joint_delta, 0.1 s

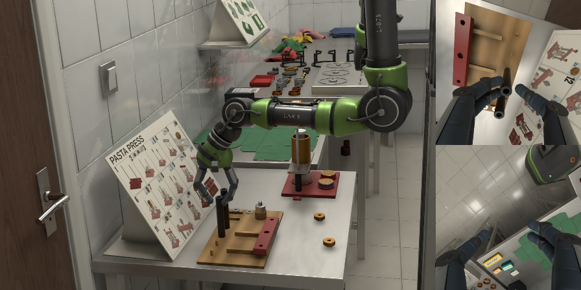R joints 88 9 117 -20 -91 -153, 62 -678 1110, 0 0 -100, 51 86 0, 64, tips 0 -41 145, 12 40 147, -12 40 147. L joints -9 -12 103 -15 -53 -156, 446 183 897, 0 0 -100, 98 17 0, 20, tips 0 20 145, 12 -17 146, -12 -18 146. Torso joints 787. Base. Camera 37 1556 1522, 26 -91 -32, -96 -26 -7

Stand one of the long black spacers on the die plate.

R500500500500500500501t500500500i500501500m500501500 L500500500500500500494t500498500i500504500m500504500 B500500500
